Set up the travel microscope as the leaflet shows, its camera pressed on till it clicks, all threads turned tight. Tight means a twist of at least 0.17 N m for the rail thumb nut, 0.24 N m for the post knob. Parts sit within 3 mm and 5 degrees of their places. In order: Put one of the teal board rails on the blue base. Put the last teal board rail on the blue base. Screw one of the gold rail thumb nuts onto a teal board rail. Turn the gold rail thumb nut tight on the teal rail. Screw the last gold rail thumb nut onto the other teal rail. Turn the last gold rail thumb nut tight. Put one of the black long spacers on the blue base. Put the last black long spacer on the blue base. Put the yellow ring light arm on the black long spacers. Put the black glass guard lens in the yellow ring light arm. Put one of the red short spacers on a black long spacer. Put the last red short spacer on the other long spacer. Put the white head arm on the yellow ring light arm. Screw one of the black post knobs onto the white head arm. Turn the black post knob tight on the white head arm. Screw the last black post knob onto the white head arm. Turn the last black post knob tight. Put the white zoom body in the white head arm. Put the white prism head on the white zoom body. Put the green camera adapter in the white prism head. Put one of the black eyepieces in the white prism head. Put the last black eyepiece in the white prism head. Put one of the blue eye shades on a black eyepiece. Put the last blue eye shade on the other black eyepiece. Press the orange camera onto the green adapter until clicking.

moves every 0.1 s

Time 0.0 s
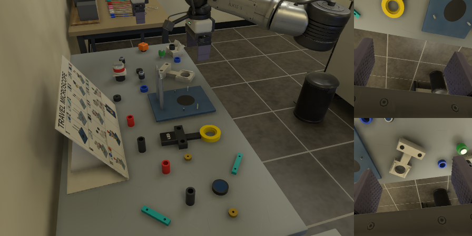C539 R458601552500600500472500596094e463564633 L517592449500600500472500596094e590557413

hold
L505506500500502500500
L511516499500506500500
L520528499500511500500
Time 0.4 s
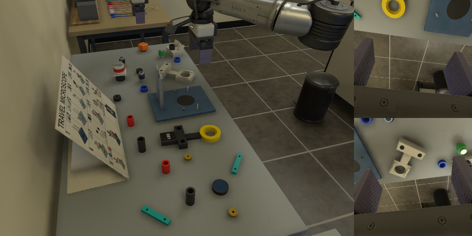C539 R458601552500600500472500596094e463564633 L519595449500600500476500597094e593557413

L527538498500515500500
L531544498500517500500
L532545498500517500500
L530542498500517500500
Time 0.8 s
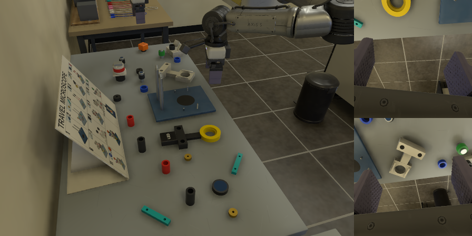C539 R458601552500600500472500596094e463564633 L533615448500600500502500600094e605554414

L527538499500515500500
L522531499500512500500
L516523499500509500500
L509513499500505500500
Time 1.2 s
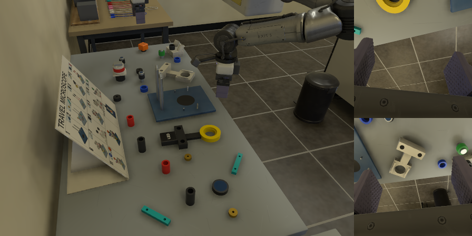C539 R458601552500600500472500596094e463564633 L542627448500600500518500598094e610551416

L504505499
hold
hold
hold
B500501496
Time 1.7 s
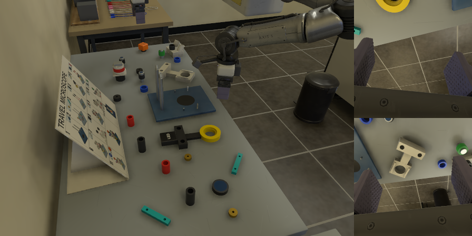C539 R458601552500600500472500596094e463564633 L542628448500600500519500598094e611550416

B500505485
B500510470
B500515456
B499520444
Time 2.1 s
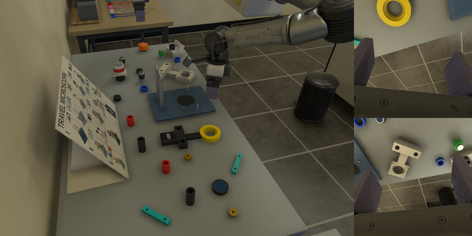C539 R458601559500600500481500598094e469564638 L532628448500600500528500596094e600550410

B498523434
B497525428
B496526425
B495526425
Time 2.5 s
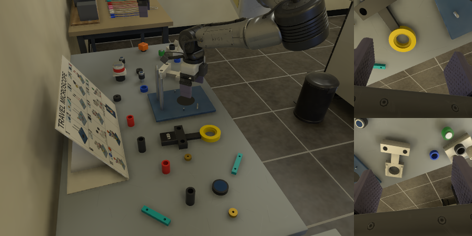C539 R463601575500600500503500600094e490564650 L512628450500600500548500588094e572550400

B494524429
B493520436
B493517445
B494513457
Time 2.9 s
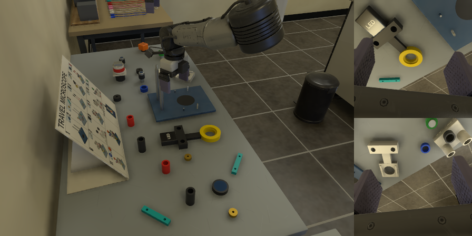C539 R472601588500600500520500598094e513564657 L498628457500600500563500578094e545550396

B496509471
B498504486
L500500501
hold
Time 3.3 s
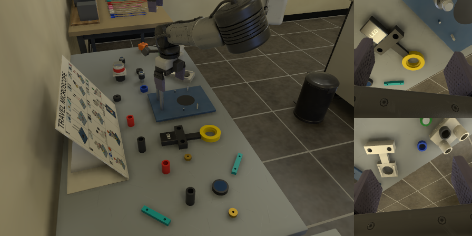C539 R475601591500600500524500597094e520564658 L495628458500600500566500576094e538550396

hold
hold
hold
hold
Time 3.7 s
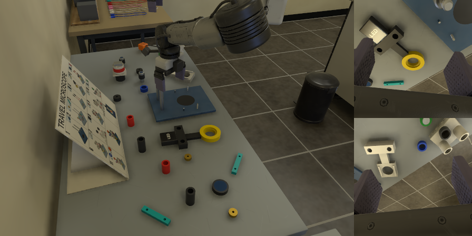C539 R474601591500600500524500597094e520564658 L495628458500600500565500576094e538550396

L500503488500499500460
L500506475500499500460
L500509461500498500460
L500510453500498500460
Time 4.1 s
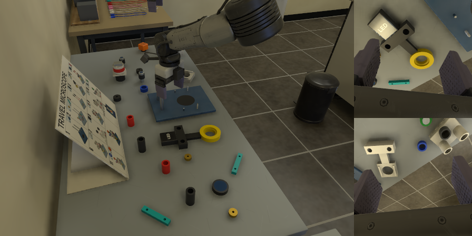C539 R474601591500600500524500597094e520564658 L495630449500600500564500577081e543545395

L500511448500497500460
L500512447500497500460
L500513447500497500500
L500512447500497500500
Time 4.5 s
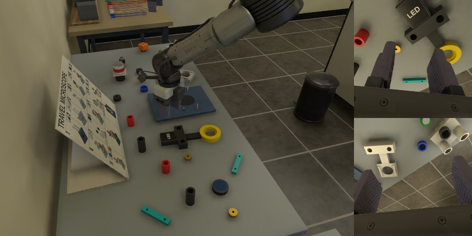C539 R474601591500600500524500597094e520564658 L495636424500600500561500580040e550537395

L500512446e510494499
L500512446499498500500
L500512447499497500500
L501513447500497500500
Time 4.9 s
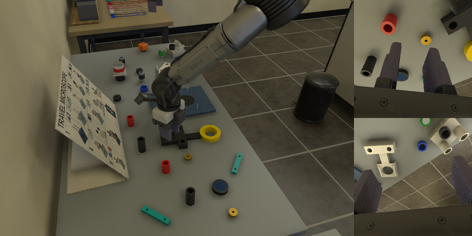C539 R474601591500600500524500597094e520564658 L496641402500600500558500582032e552536394

L500512447500497501500
L500512447500497500500
L500512447499497500500
L499513447499497500500
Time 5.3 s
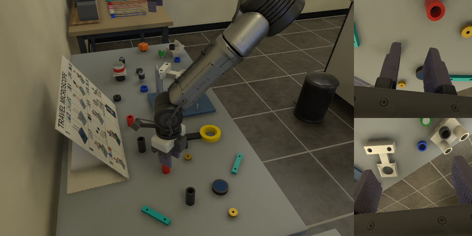C539 R474601591500600500524500597094e520564658 L496646379500600500554500584032e550539394

L500512447500497500500
L500512448500498500500
L500511452499498500500
L500510459499498500500
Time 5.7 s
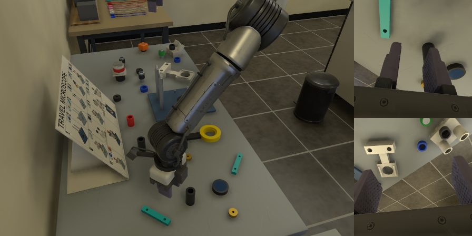C539 R474601591500600500524500597094e520564658 L496651358500600500551500586032e544548395

L500508469
L500506478500499500500
L500503489
L500501497
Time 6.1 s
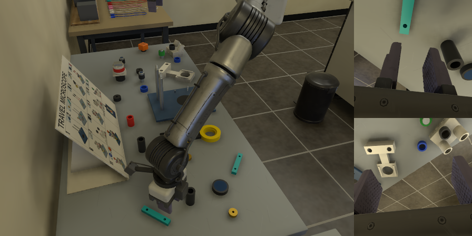C539 R474601591500600500524500597094e520564658 L496653350500600500550500587032e540554396

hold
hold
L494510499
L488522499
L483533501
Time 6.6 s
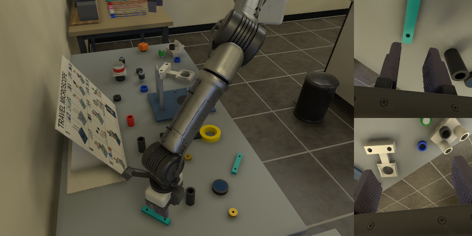C539 R474601591500600500524500597094e520564658 L493659350500600500550500587032e536559397

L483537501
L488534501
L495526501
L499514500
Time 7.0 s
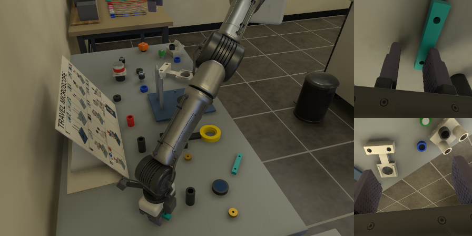C539 R474601591500600500524500597094e520564658 L489668350500600500550499587032e528573403

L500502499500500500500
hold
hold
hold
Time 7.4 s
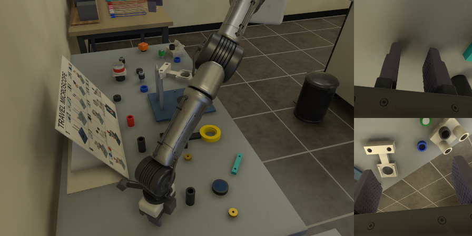C539 R474601591500600500524500597094e520564658 L489669350500600501550499587032e528574403

hold
hold
hold
L500498500
L500488500
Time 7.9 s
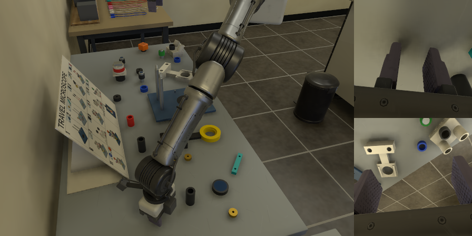C539 R474601591500600500524500597094e520564658 L489668350501600501550499587032e528574403

L500477503
L501473516500501500500
L502475532500502500500
L503478544500502500500
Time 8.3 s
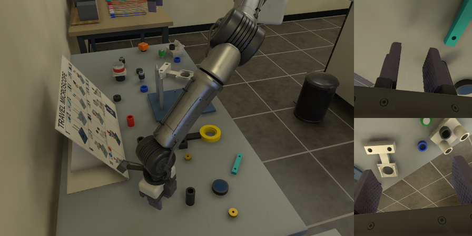C539 R474601591500600500524500597094e520564658 L489658359501600500551500586032e535559397

L503479550500502500500
L503480552501503500500
L503480552501503500500
L504481552500503500500
